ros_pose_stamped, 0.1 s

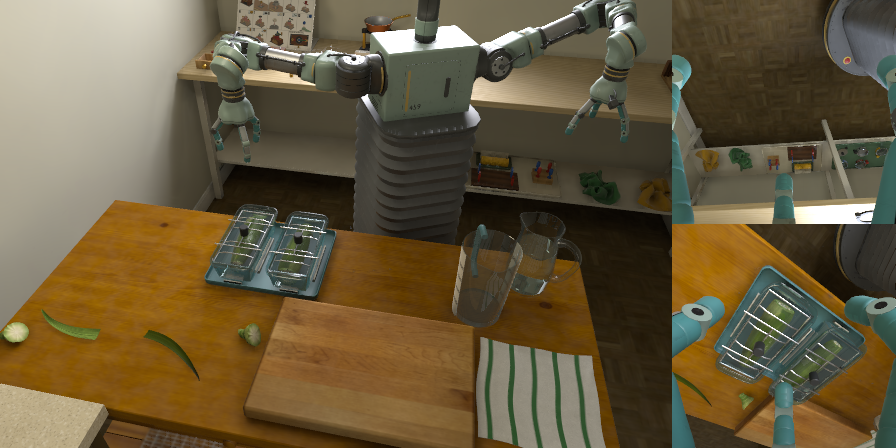R 120 -559 273, 0 0 -100, 33 94 0, 101, tips 0 -58 146, 51 29 146, -50 29 147. L 299 429 301, 0 0 -100, 0 -100 0, 142, tips 0 82 147, 71 -41 147, -71 -41 147. Base. Camera 1374 -588 1031, -74 18 -65, 24 97 0
right_pose: {position: {x: 0.1200, y: -0.5588, z: 0.2726}, orientation: {x: 0.170, y: 0.986, z: 0.000, w: 0.002}}
right_gripper: {position: 0.1006}
right_thumb: {thumb_x: 0.0000, thumb_y: -0.0581, thumb_z: 0.1463}
right_index: {index_x: 0.0508, index_y: 0.0294, index_z: 0.1461}
right_middle: {middle_x: -0.0504, middle_y: 0.0290, middle_z: 0.1465}
left_pose: {position: {x: 0.2994, y: 0.4286, z: 0.3012}, orientation: {x: 1.000, y: 0.000, z: -0.001, w: 0.001}}
left_gripper: {position: 0.1421}
left_thumb: {thumb_x: 0.0000, thumb_y: 0.0820, thumb_z: 0.1466}
left_index: {index_x: 0.0711, index_y: -0.0410, index_z: 0.1465}
left_middle: {middle_x: -0.0711, middle_y: -0.0410, middle_z: 0.1465}
base: {forward: 0.0000, left: 0.0000, turn_left: 0.000}

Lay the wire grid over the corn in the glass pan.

right_pose: {position: {x: 0.1098, y: -0.5649, z: 0.2788}, orientation: {x: 0.180, y: 0.984, z: -0.001, w: 0.000}}
right_gripper: {position: 0.1005}
right_thumb: {thumb_x: 0.0000, thumb_y: -0.0586, thumb_z: 0.1462}
right_index: {index_x: 0.0509, index_y: 0.0295, index_z: 0.1463}
right_middle: {middle_x: -0.0505, middle_y: 0.0293, middle_z: 0.1462}
left_pose: {position: {x: 0.2998, y: 0.4287, z: 0.3017}, orientation: {x: 1.000, y: 0.000, z: -0.001, w: 0.001}}
